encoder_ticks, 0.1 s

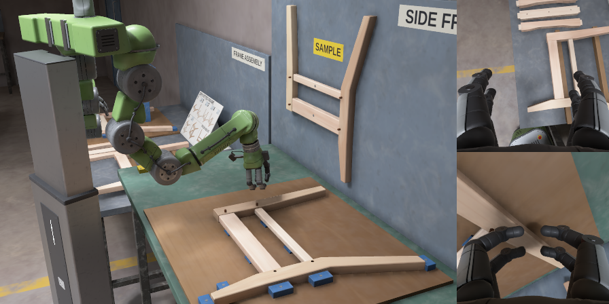R joints 17 -21 50 88 134 129 86, 467 -313 905, 23 -7 -97, 84 52 16, 23, tips 18 -20 131, 18 19 131, -18 19 131, -18 -20 130. L joints 63 25 2 106 133 130 -138, 329 689 1003, 22 43 -88, 89 -46 0, 126, tips 18 74 147, 18 -74 147, -18 -74 147, -18 74 147. Torso joints 745. Base. Camera -664 -1455 1646, 61 71 -36, 75 -66 -3
2241,1813,2614,3044,3572,3515,3026,23,18,-20,131,18,19,131,-18,19,131,-18,-20,130,2769,2333,2067,3250,3561,3530,481,126,18,74,147,18,-74,147,-18,-74,147,-18,74,147,745,0,0,2048

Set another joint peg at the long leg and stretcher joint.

2154,1786,2582,3110,3603,3469,3104,22,18,-19,131,18,19,131,-18,20,131,-18,-20,130,2769,2333,2067,3250,3562,3530,481,126,18,74,147,18,-74,147,-18,-74,147,-18,74,147,745,0,0,2048
